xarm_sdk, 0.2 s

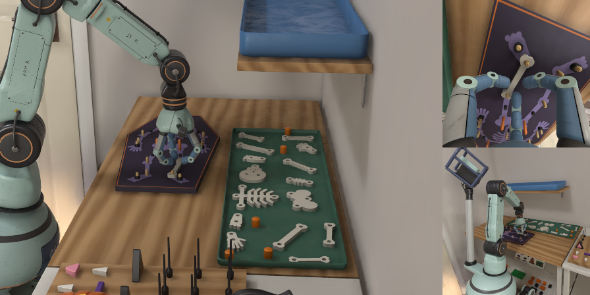R 366 57 38, 1 -1 -100, -98 21 -1, 24, tips 0 -20 133, 17 10 132, -17 10 132. Base. Camera 565 -1535 745, -5 92 -38, 100 5 1
arm.set_servo_cartesian([366.0, 57.5, 37.8, -179.5, -0.4, -102.0])
arm.set_gripper_position(145)
arm.move_thumb(0.0, -20.3, 132.6)
arm.move_index(17.4, 10.2, 132.4)
arm.move_middle(-17.2, 10.1, 132.2)
base.move(0.0, 0.0, 0.0)

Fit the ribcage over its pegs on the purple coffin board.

arm.set_servo_cartesian([381.4, 50.3, 42.8, -179.5, -0.4, -113.0])
arm.set_gripper_position(164)
arm.move_thumb(0.0, -21.6, 132.7)
arm.move_index(19.0, 11.0, 132.4)
arm.move_middle(-18.9, 10.9, 132.2)
base.move(-0.1, 0.2, 0.0)
